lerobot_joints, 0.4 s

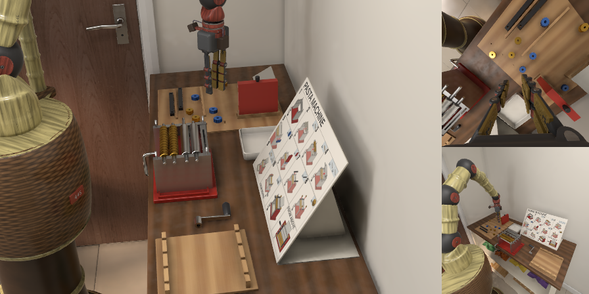R joints -52 24 27 85 0 46 66, 401 475 148, -3 -4 -100, 25 97 -4, 31. Torso joints 275. Base. Camera 1177 -1131 1026, -37 77 -52, 91 40 -5
{"j1.pos": -52.0, "j2.pos": 24.2, "j3.pos": 26.9, "j4.pos": 84.9, "j5.pos": -0.1, "j6.pos": 46.3, "j7.pos": 66.5, "grip.pos": 24, "t1.pos": 275.0, "forward.pos": 0.0, "left.pos": 0.0, "turn_left.pos": 0.0}

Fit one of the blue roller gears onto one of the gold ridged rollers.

{"j1.pos": -53.7, "j2.pos": 29.1, "j3.pos": 29.5, "j4.pos": 82.8, "j5.pos": 0.6, "j6.pos": 38.3, "j7.pos": 55.1, "grip.pos": 24, "t1.pos": 275.0, "forward.pos": 0.0, "left.pos": 0.0, "turn_left.pos": 0.0}
